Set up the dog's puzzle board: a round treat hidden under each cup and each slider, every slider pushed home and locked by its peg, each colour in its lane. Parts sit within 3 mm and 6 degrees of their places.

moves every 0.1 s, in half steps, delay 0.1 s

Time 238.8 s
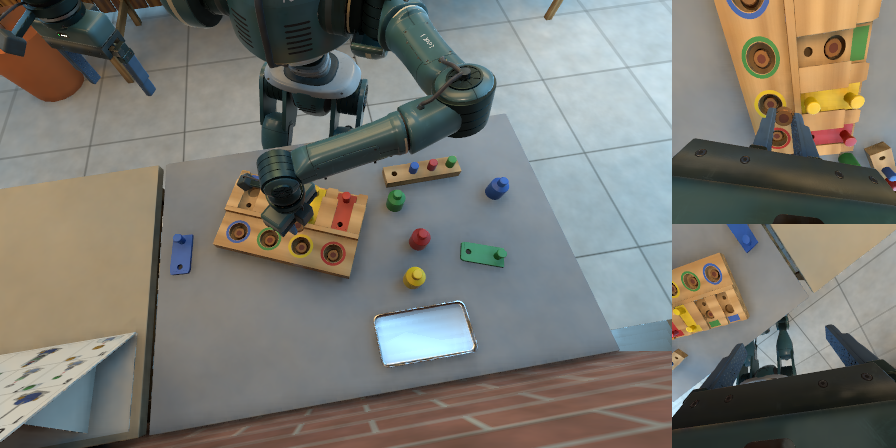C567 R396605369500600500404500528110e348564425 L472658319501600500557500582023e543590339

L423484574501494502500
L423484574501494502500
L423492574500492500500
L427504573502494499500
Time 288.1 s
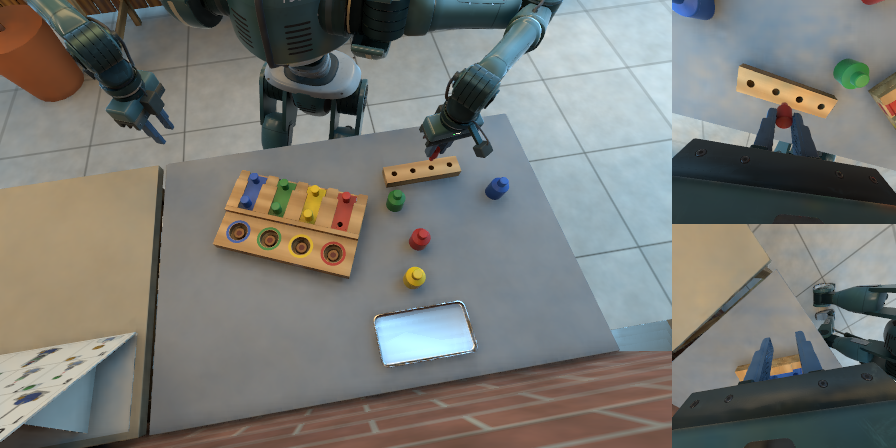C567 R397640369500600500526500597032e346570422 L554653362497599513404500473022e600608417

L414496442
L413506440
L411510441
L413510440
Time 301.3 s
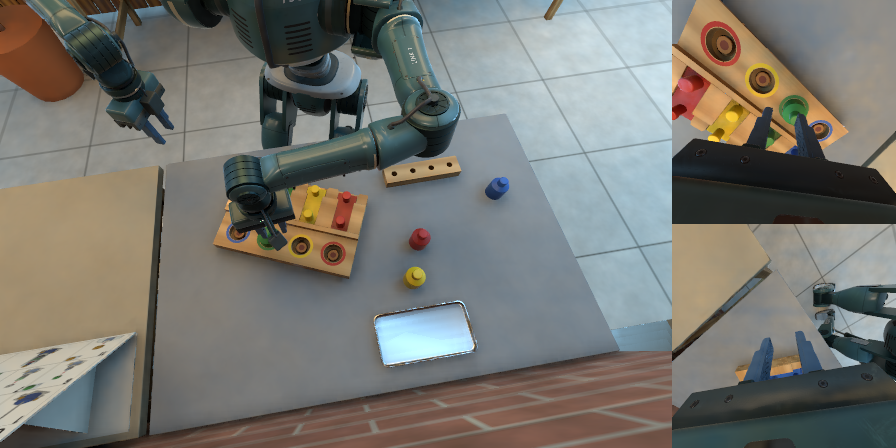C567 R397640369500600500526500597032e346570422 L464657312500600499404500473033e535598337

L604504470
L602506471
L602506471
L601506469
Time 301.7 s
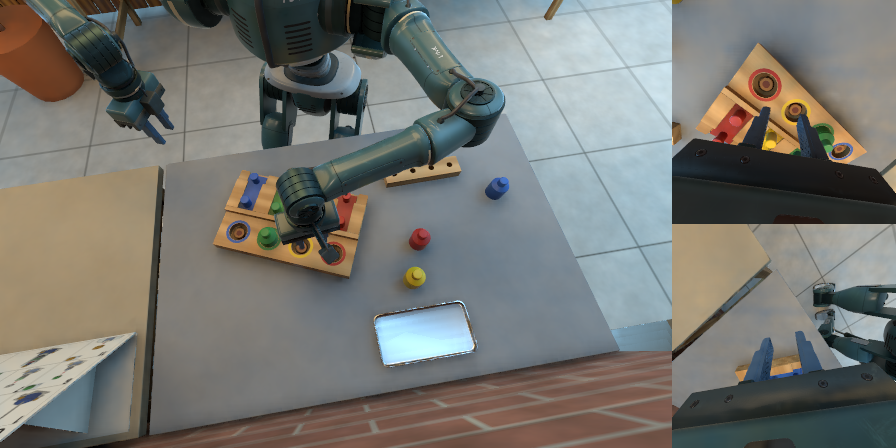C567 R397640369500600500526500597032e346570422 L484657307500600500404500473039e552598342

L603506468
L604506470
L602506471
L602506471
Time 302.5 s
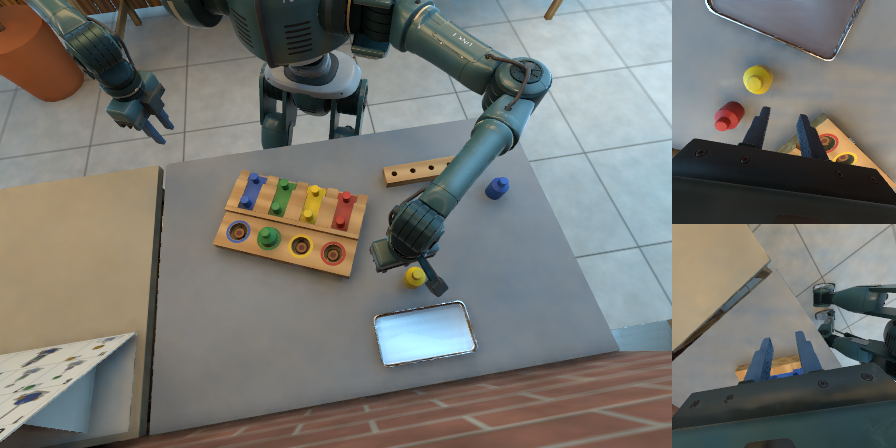C567 R397641369500600500526500597032e346570422 L529660294500600500404500473039e573600355

L546512487498500501500
L523512492
L508508497
hold
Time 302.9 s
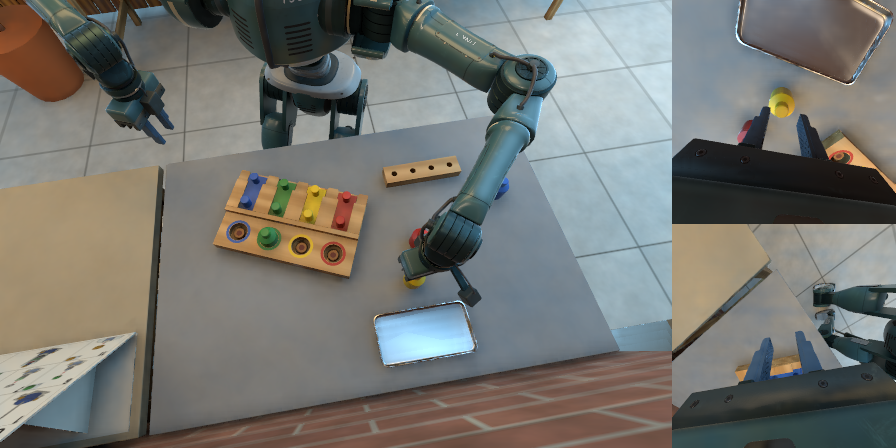C567 R397640369500600500526500597032e346570422 L541663291500600500404500473039e576602357

hold
L500500500
hold
hold
L501516504
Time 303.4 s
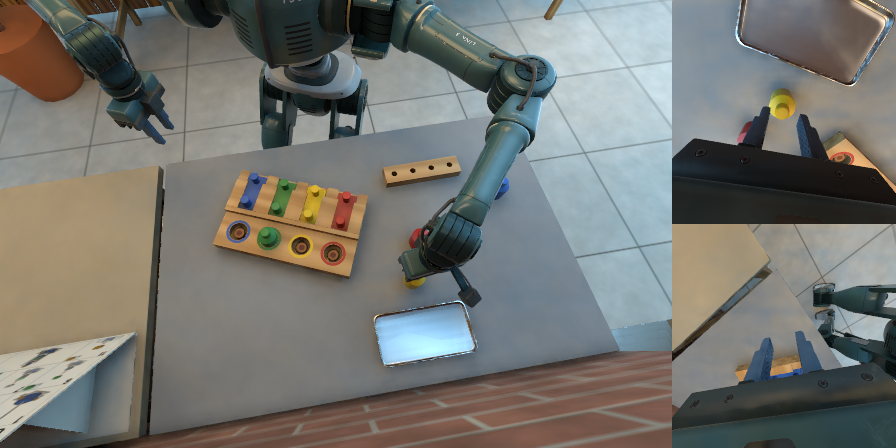C567 R397640369500600500526500597032e346570422 L541663291500600500404500473039e576602357

L504530505
L504534505
L501526502500500500474
L500516500
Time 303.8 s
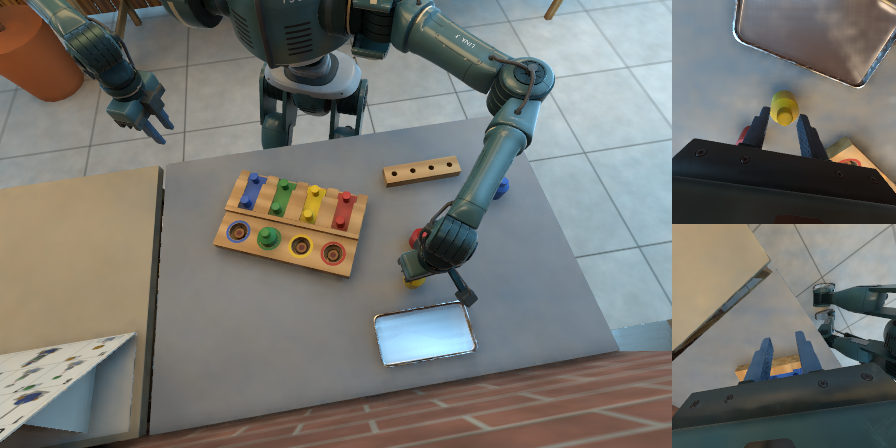C567 R397640369500600500526500597032e346570422 L541669292500600500404500473039e576603357

L499508498
hold
hold
hold
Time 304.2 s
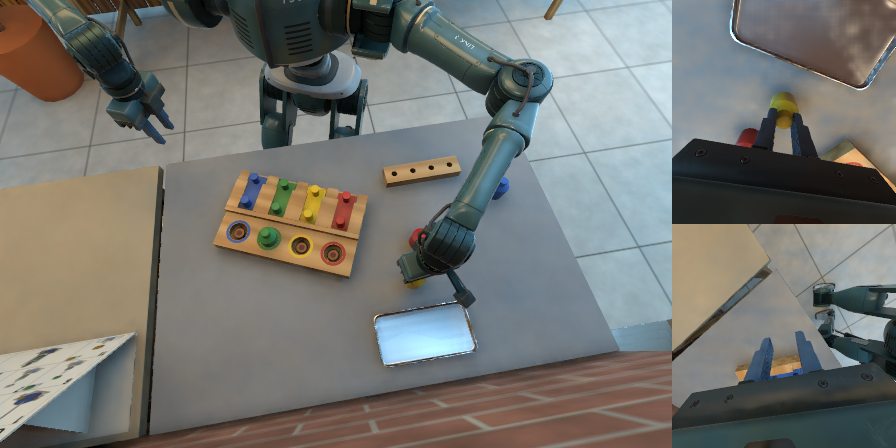C567 R397640369500600500526500597032e346570422 L541670292500600500404500473021e576604357

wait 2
L498478501
L491456503
L461444511
L431450521
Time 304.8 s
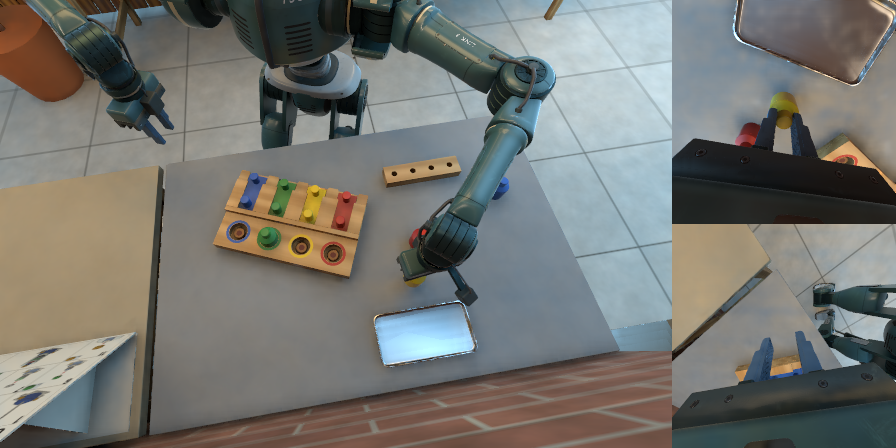C567 R397640369500600500526500597032e346570422 L540664292500600500404500473021e576603357

L410468528502500499500
L402486528e468488473
L398496529e463488470
L398498529
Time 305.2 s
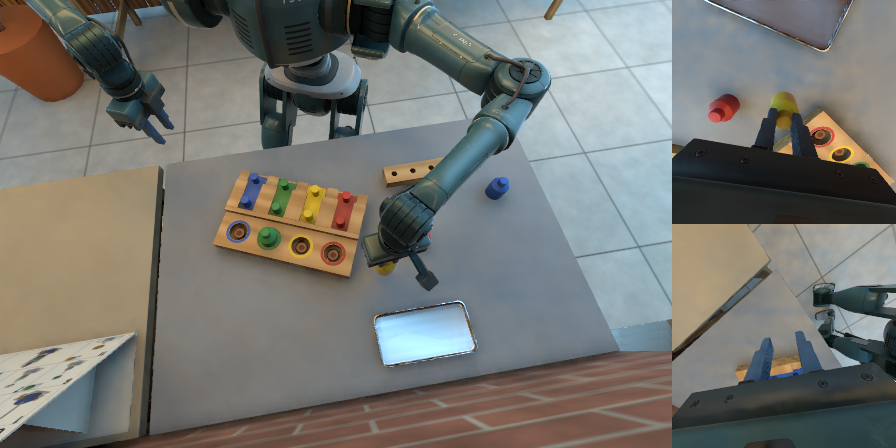C567 R397640369500600500526500597032e346570422 L521658297500600500404500473021e572600353

L398498529
L398498529
L398498529
L398498529
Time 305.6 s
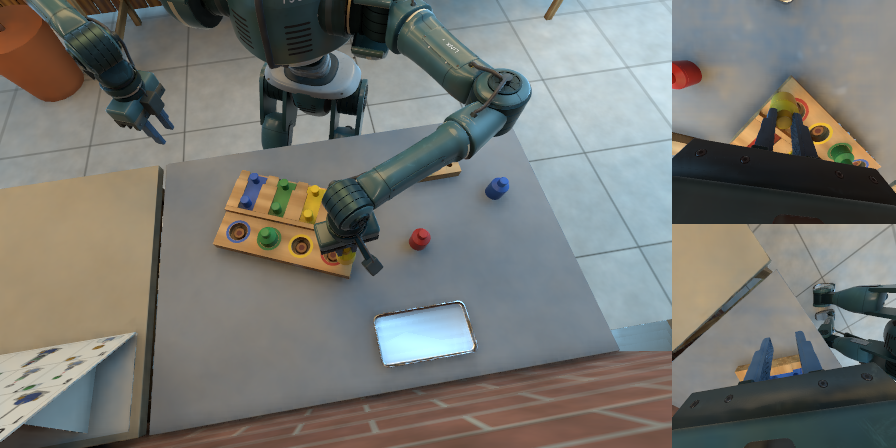C567 R397640369500600500526500597032e346570422 L499658303500600500404500473021e562599347

L402500528
L409502526
L430508519
L456512513
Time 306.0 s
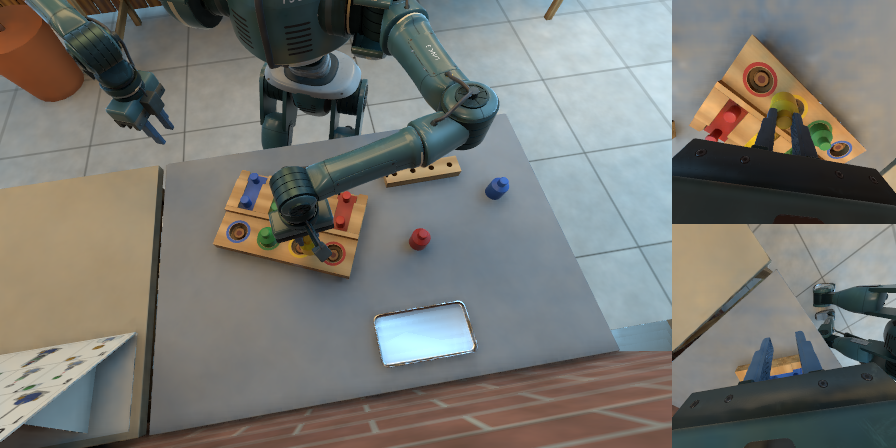C567 R397640369500600500526500597032e346570422 L479658309500600500404500473021e548599340

L481512506
L494508502
hold
L500502500
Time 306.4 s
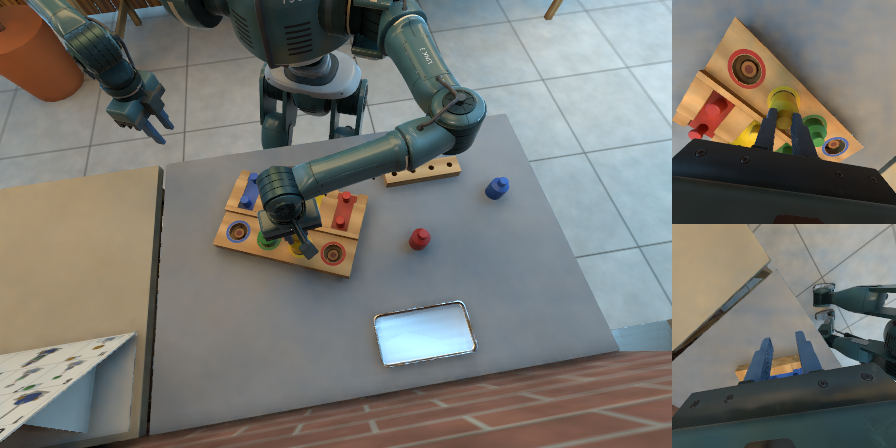C567 R397640369500600500526500597032e346570422 L475660310500600500404500473021e544600339

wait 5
L500502500
L498508501e500496500
L499512503
L501512502
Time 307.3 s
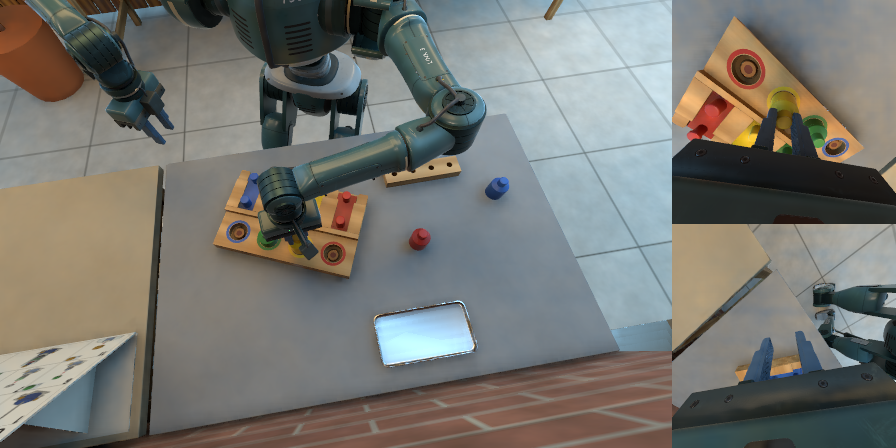C567 R397640369500600500526500597032e346569422 L475661310500600500404500473021e544600339

L501512502
L500510500
L500510500
L500512500
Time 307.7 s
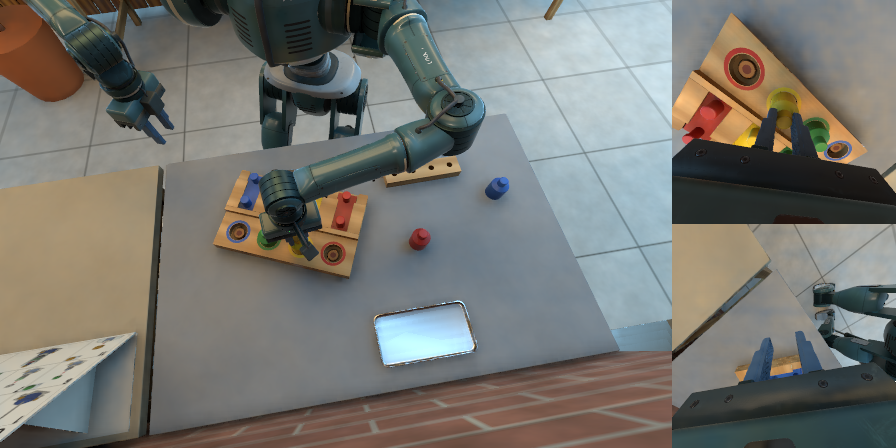C567 R397641369500600500526500597032e346569422 L475664310500600500404500473021e544601339

L500512500
L499512498
L500508500
L500504500
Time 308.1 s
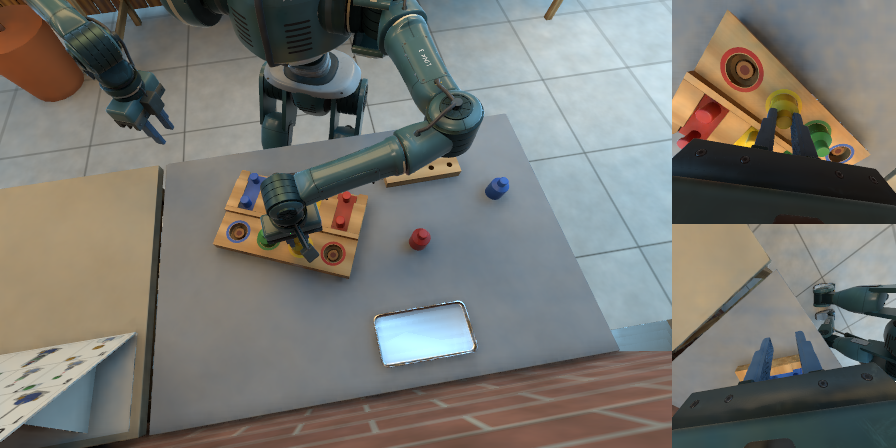C567 R397640369500600500526500597032e346569422 L475666310500600500404500473021e544602338

hold
hold
L500502500502500499512
hold
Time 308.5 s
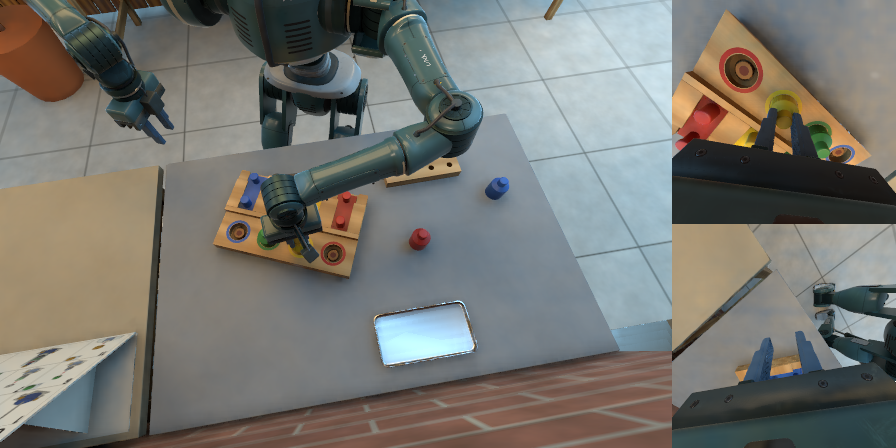C567 R397640369500600500526500597032e346569422 L475666310500600499404500473021e544602338

hold
hold
L500498500
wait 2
L500500500
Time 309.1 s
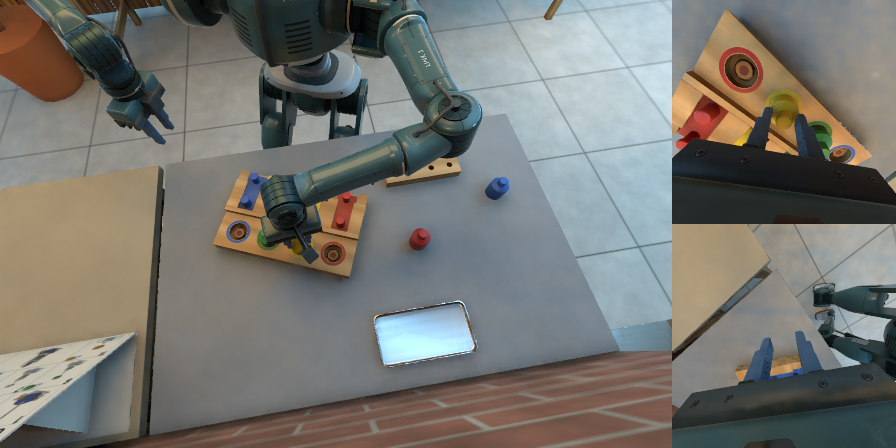C567 R397640369500600500526500597032e346569422 L474666310500600500404500473033e543602338

hold
L500488500
L500464500
L517450501
L546454504
L578472506500500500505
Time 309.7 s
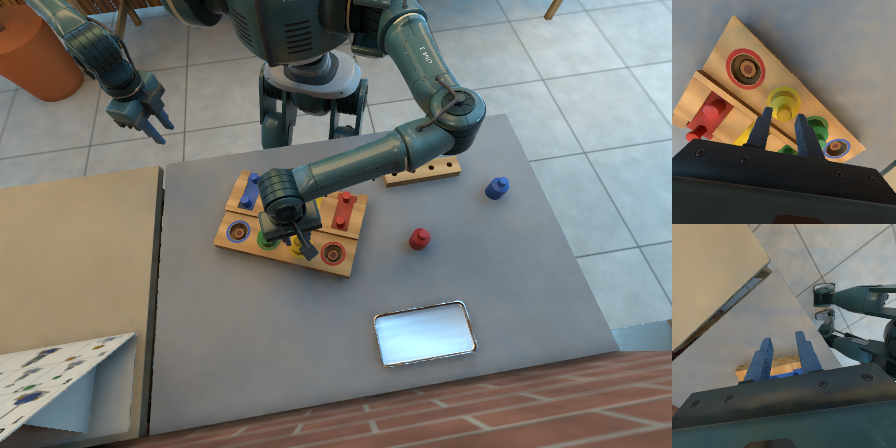C567 R397640369500600500526500597032e346569422 L476660310500600500404500473033e545599339

L601488505
L612500507
L614504509
L614508507
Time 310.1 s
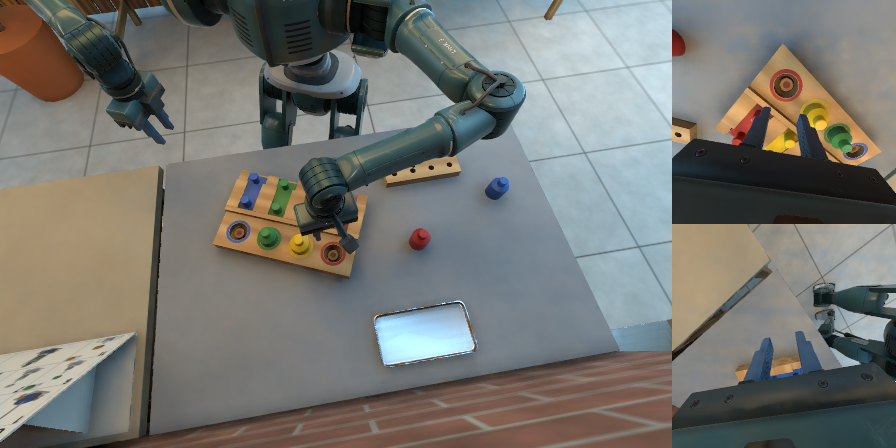C567 R397640369500600500526500597032e346569422 L492657311500600500404500473038e562599346

L612508507
L614508507
L612508507
L612510507
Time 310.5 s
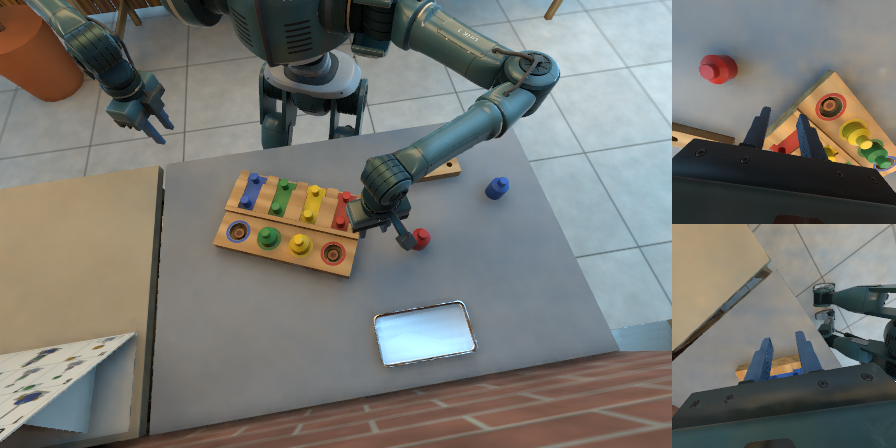C567 R397640369500600500526500597032e346569422 L519658313500600500404500473038e578600359

L607512507
L592514505
L568516503498500501500
L540514501
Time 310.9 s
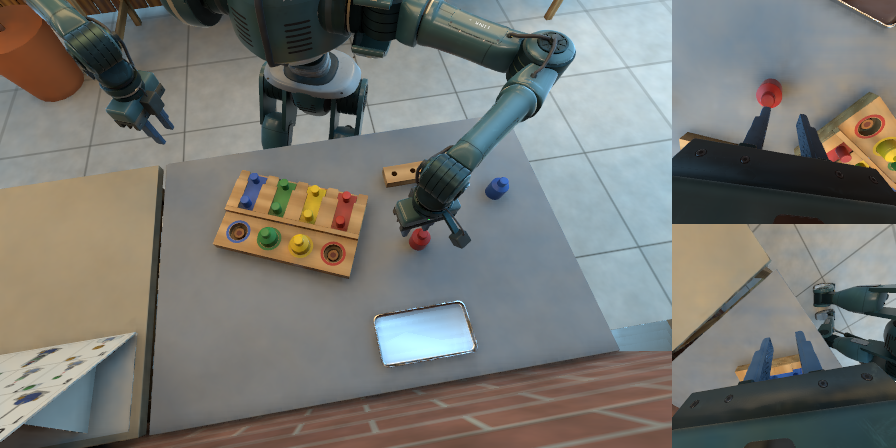C567 R397640369500600500526500597032e346569422 L541661315500600501404500473038e589602373

L517510501
hold
L500502500
L500502500
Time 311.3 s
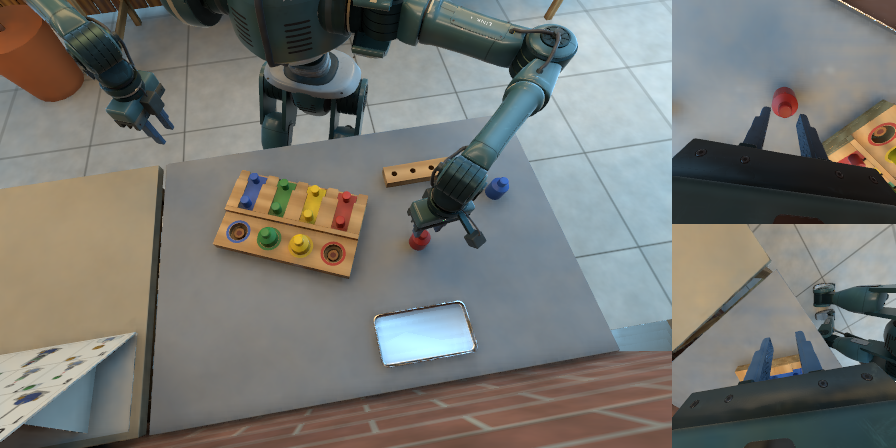C567 R397640369500600500526500597032e346569422 L547663315499600500404499473038e591602376

hold
hold
hold
L499514498
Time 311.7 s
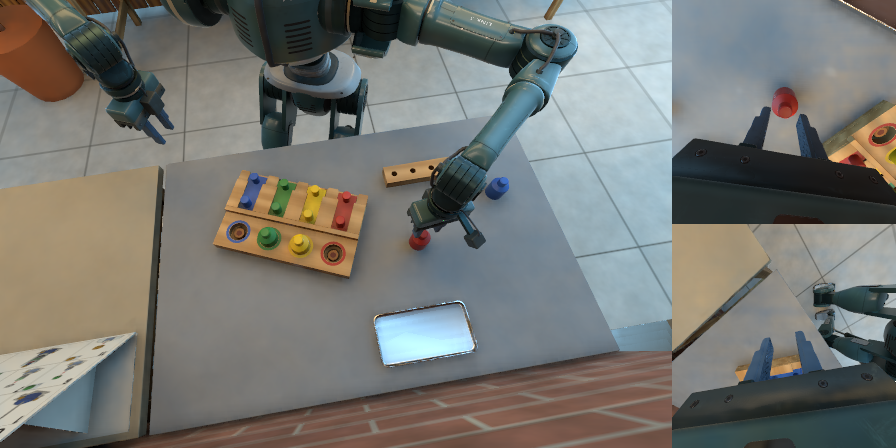C567 R397640369500600500526500597032e346569422 L547663315499600500404499473038e591602376

L499528498
L499534498
L500528500500500500475
L500516500
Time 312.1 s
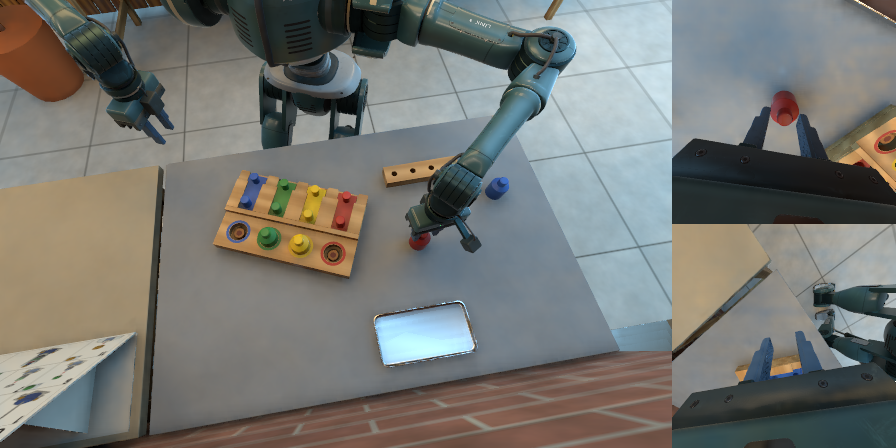C567 R397640369500600500526500597032e346569422 L547668315500600500404500473038e590603376

L500506500
hold
hold
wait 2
L500502500500500500490
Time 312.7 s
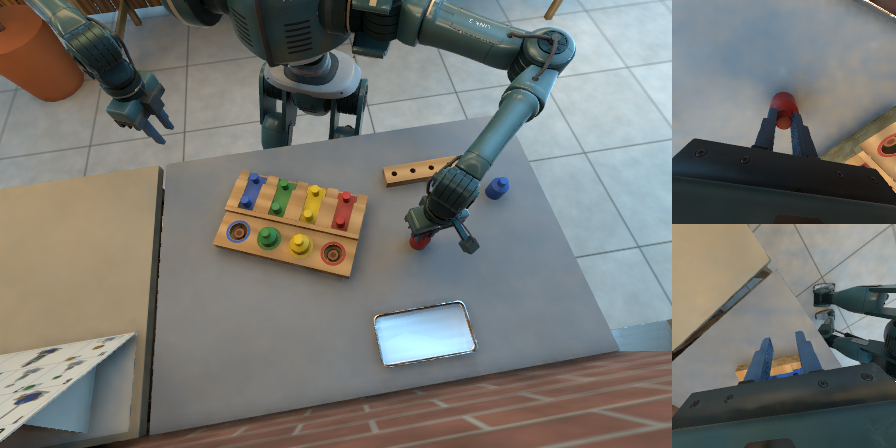C567 R397640369500600500526500597032e346569422 L547670315499600500404499473020e590604375

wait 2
L491480499
L478460497
L449448492
Re501500502 L424450485e467484450
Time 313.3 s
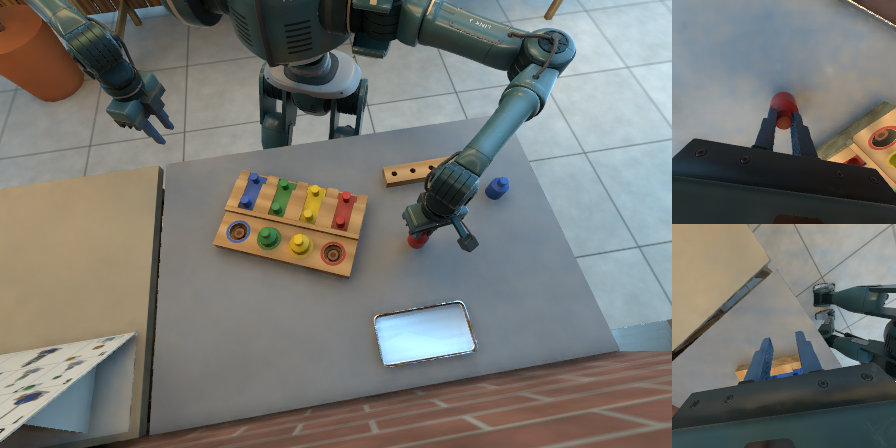C567 R397640369500600500526500597032e346569422 L544665315499600500404499473020e590603375

L408458484501500497500e457480439
L406464483
L404470483
L401472482
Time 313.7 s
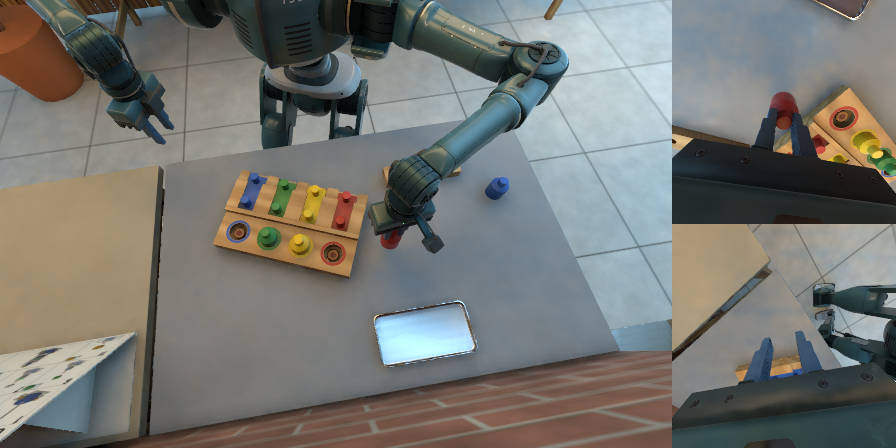C567 R397641369500600500526500597032e346570422 L524656311500600500404500473020e581600363

L401480482
L401490482
L408508484
L420524486
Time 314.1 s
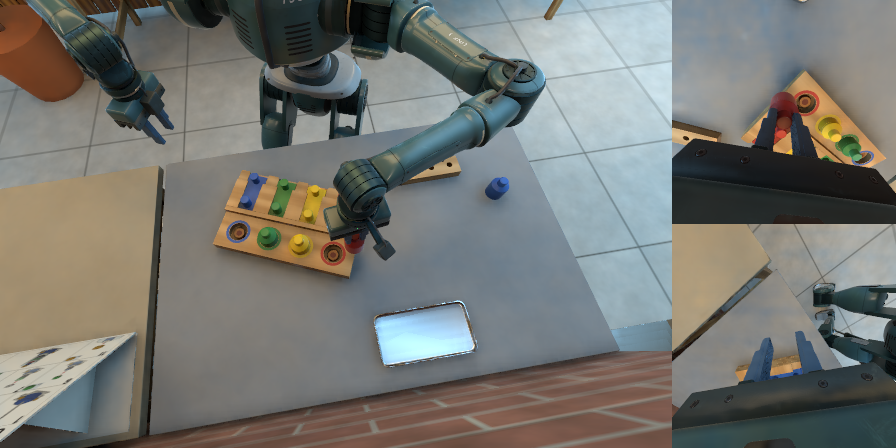C567 R397640369500600500526500597032e346569422 L503653307500600500404500473020e567598350

L448534490e458504476
L475536495
L493524498
L500514500
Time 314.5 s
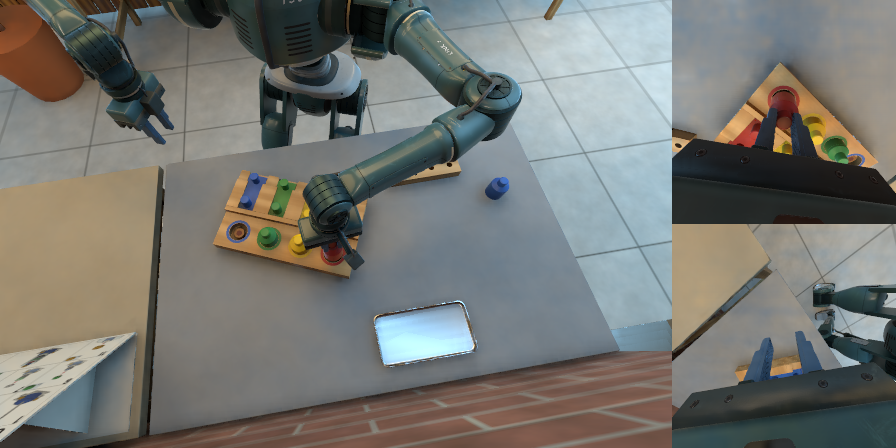C567 R397641369500600500526500597032e346570422 L494659305500600500404500473020e558599344

L500504500
hold
hold
L500500500
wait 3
L500502500
L500506500
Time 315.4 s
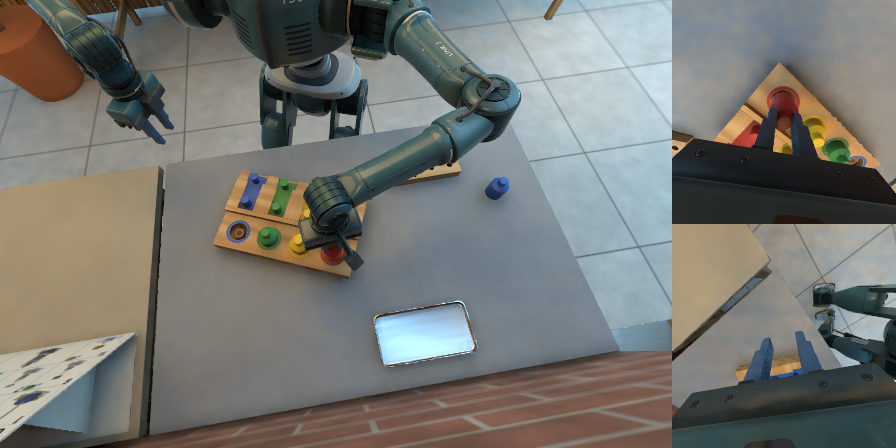C567 R397640369500600500526500597032e346570422 L494661305500600500404500473020e558599344

L501510502
L501512502
L500512500
L500512500
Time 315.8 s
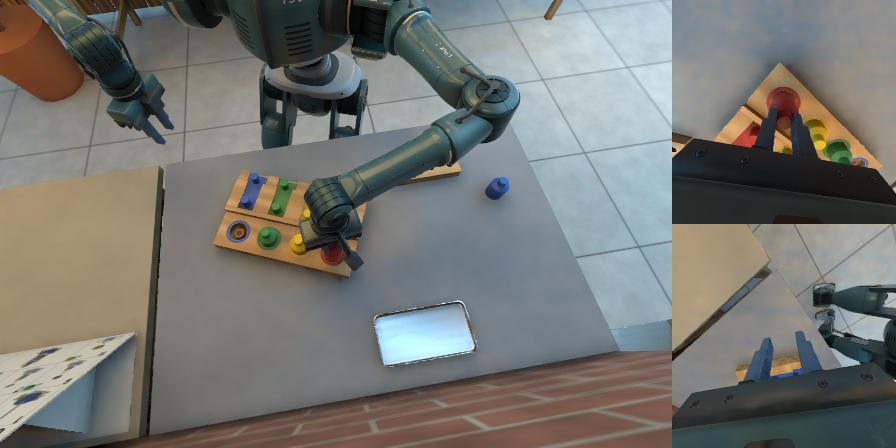C567 R397640369500600500526500597032e346570422 L494662305500600500404500473020e558600344

L500512500
L500512500
L500510500
L498510501
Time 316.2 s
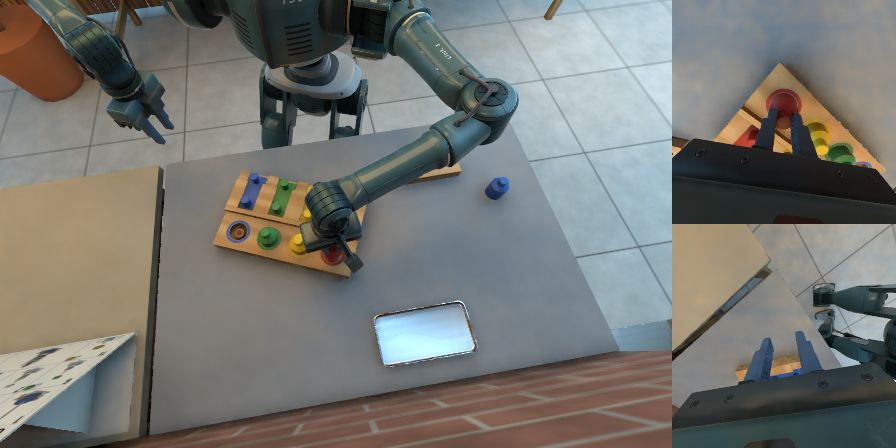C567 R397640369500600500526500597032e346570422 L494665305500600500404500473020e558601344

L500508500
hold
L500502500
hold
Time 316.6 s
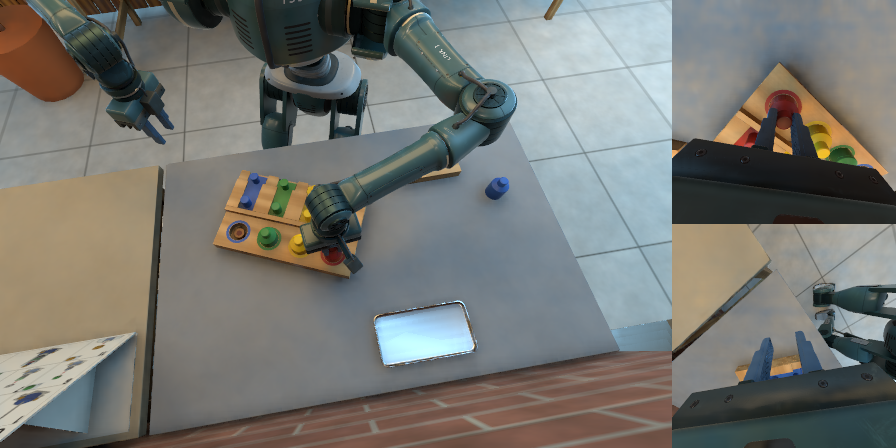C567 R397640369500600500526500597032e346570422 L494666305500600500404500473020e557602344

hold
L500502500500500500512
hold
hold
hold
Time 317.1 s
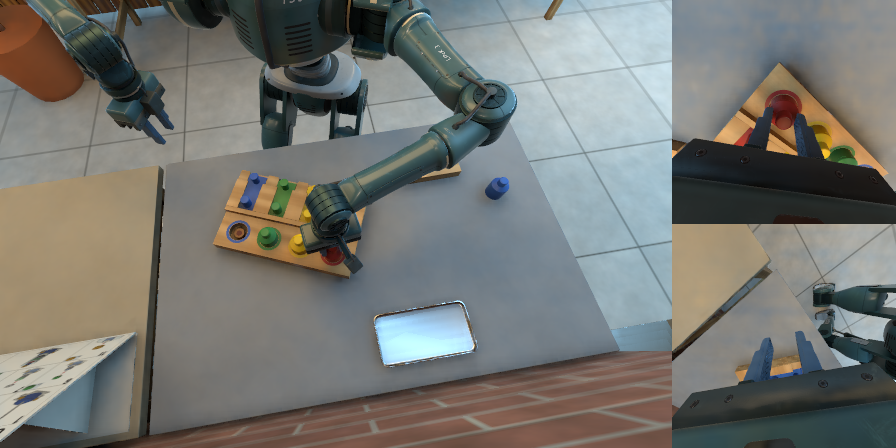C567 R397641369500600500526500597032e346570422 L494667305500600499404500473032e557602344

hold
hold
L500476500
L505454503
L525448511
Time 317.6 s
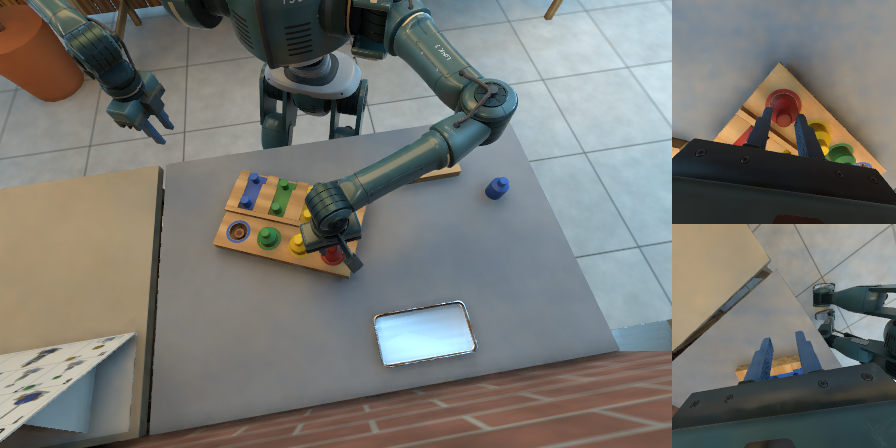C567 R397640369500600500526500597032e346570422 L494663305500600499404500473032e558601344

L551460519
L577476529
L593490539502500499506
L600500541
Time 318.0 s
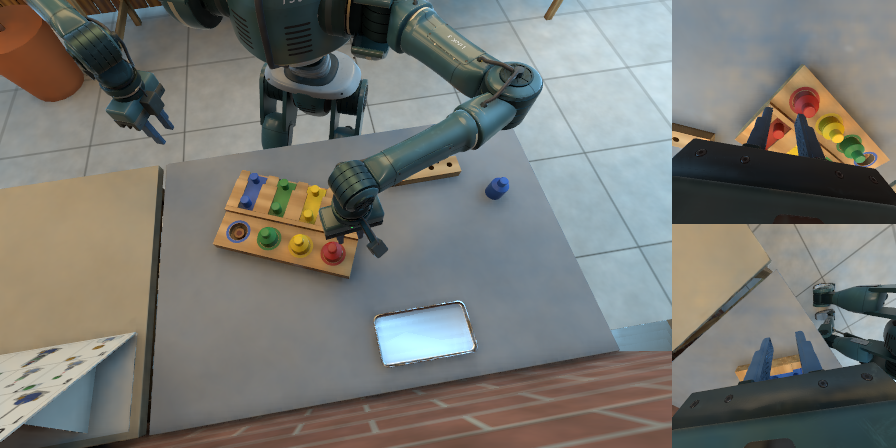C567 R397640369500600500526500597032e346570422 L506656310500600499404500472033e567599350

L602502540
L602504540500500500500
L600504543
L600506543
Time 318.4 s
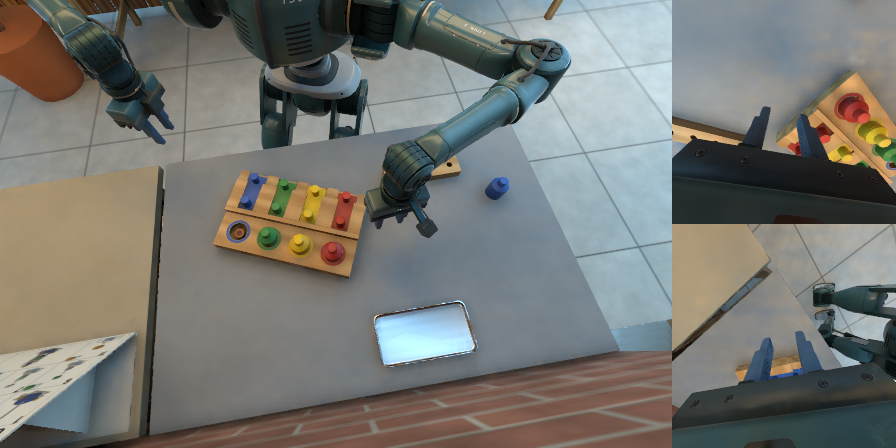C567 R397640369500600500526500597032e346570422 L528657319500600500404500473038e583601365

L600506541
L602506540
L602504540
L602504540500500500500
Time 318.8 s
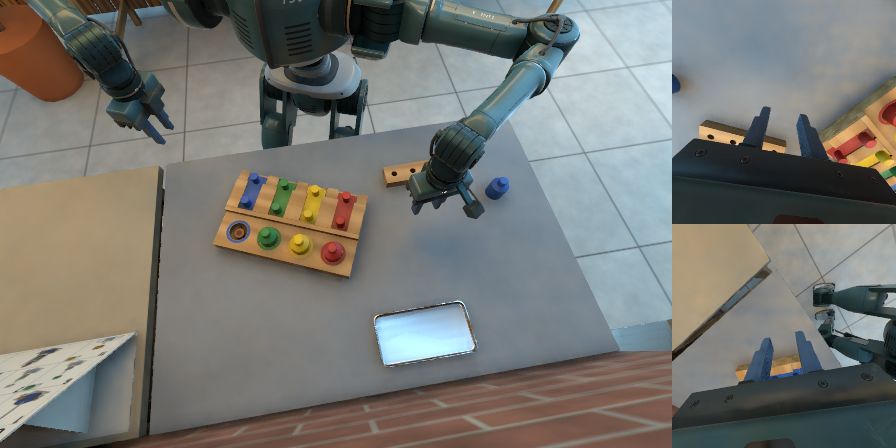C567 R397640369500600500526500597032e346570422 L549658328500600500404500473038e594603385

L600504541
Re498500501 L600506541e514516586
L602506540
L601506538
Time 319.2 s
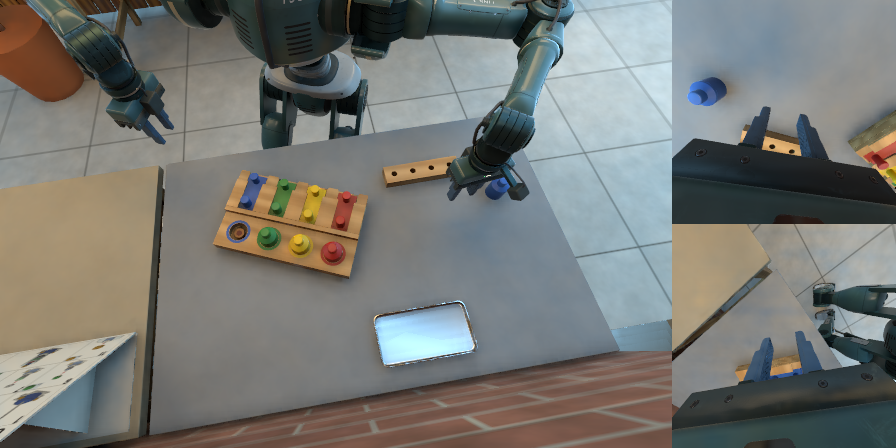C567 R397640369500600500526500597032e346570422 L570659337499600500404499473038e599605404

L602506540499500498500
L597508540e497512560
L590510536
L570512527
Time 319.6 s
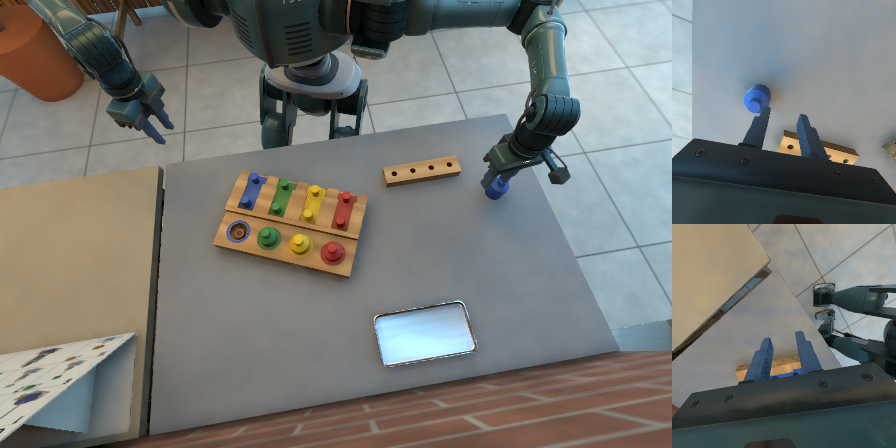C567 R397640369500600500526500597032e346570422 L591660346499600500404499473038e599608419

L548512518
L524510509
L509508503
hold
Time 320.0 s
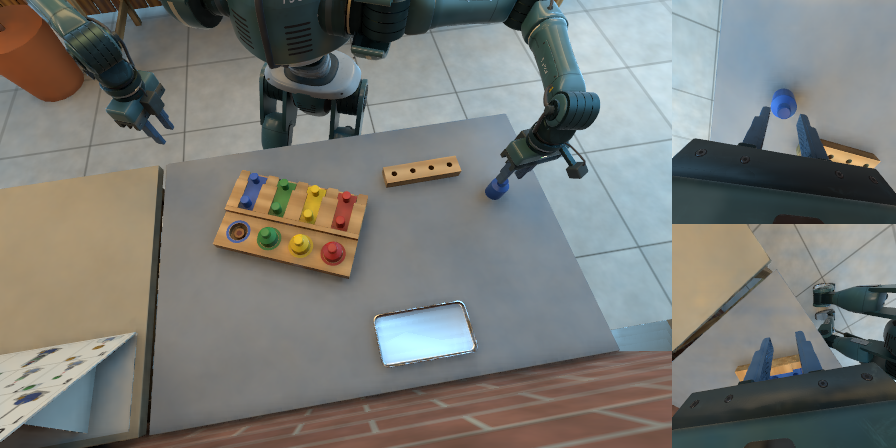C567 R397640369500600500526500597032e346570422 L600662349500600500404500473038e599608424

hold
hold
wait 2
L496516501
L495530504
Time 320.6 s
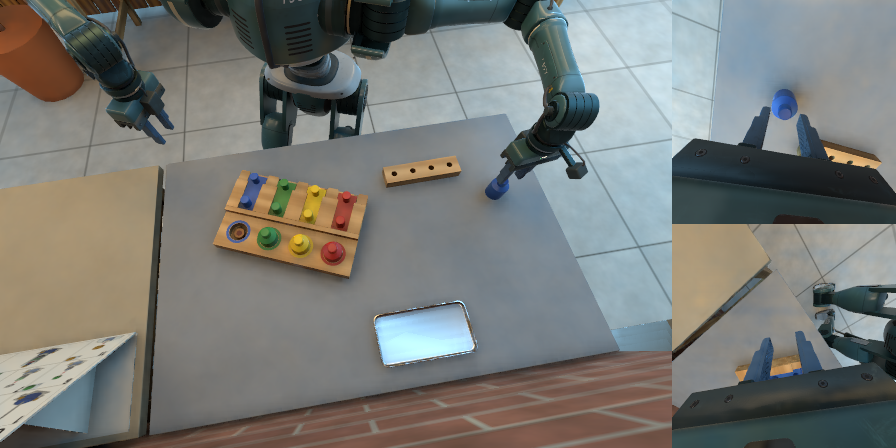C567 R397640369500600500526500597032e346570422 L600663349500600500404500473038e599608424

L497534503
L498526501500500500474
L500516500
L500508500
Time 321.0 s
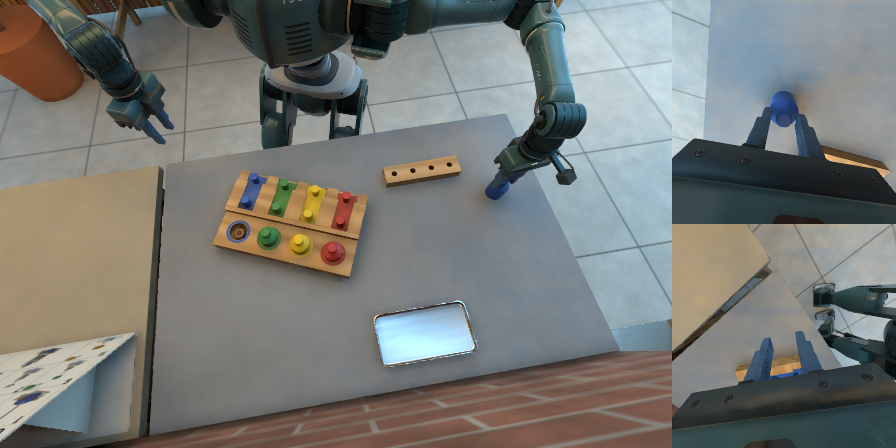C567 R397640369500600500526500597032e346570422 L599669350500600500404500473029e599608424

hold
hold
L485480499e499508498
L466458494
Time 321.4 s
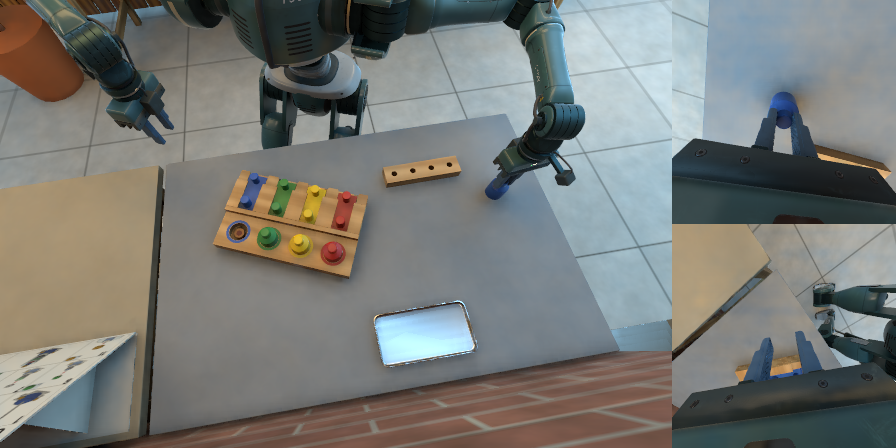C567 R397640369500600500526500597032e346570422 L599670350500600500404500473021e599608424

L435450488
L406458485
L391470483e504500461
L389476482
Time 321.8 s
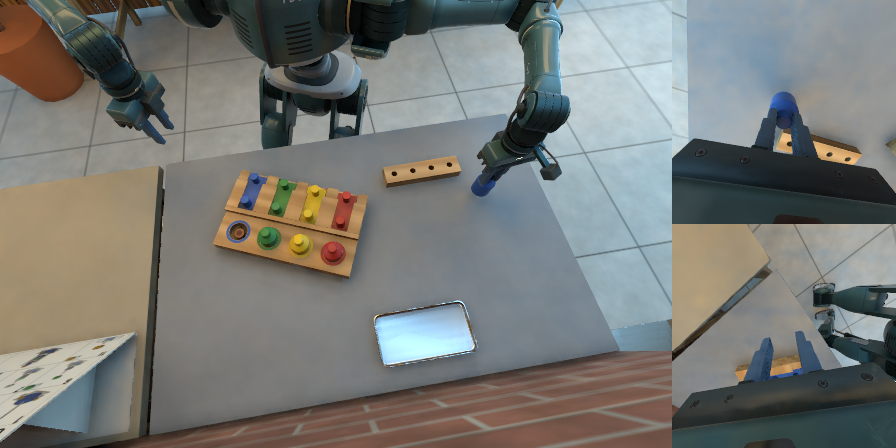C567 R397640369500600500526500597032e346570422 L584660347500600500404500473021e599607421

L389480482
L387484483
L387484483
L389482482
